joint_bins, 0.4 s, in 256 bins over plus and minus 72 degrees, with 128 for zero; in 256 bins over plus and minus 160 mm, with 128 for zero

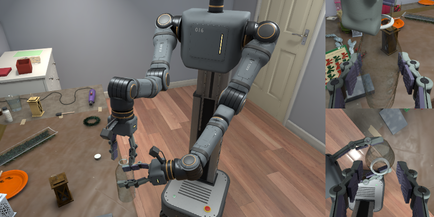R joints 51 -13 63 -10 -105 3, 655 -111 298, 14 0 -99, 5 -100 0, 52. L joints 38 -12 38 71 -58 -96, 656 -110 211, 33 -91 -26, -94 -35 0, 56. Torso joints 812. Camera 1093 231 807, -78 -36 -52, -42 91 0

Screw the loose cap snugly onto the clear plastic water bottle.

130 128 128 129 126 125 132 128 128 128 128 128 128 127 128
